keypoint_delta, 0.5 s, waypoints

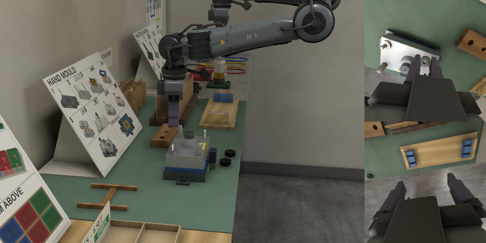R 138 252 1670, 0 100 0, 14 0 99, 94. L -22 410 1263, -1 100 0, -1 0 100, 23. Base. Camera 536, 0 31 95, 100 -1 0

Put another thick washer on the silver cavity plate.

R500500500 L586512517501500477501500523 B500500500
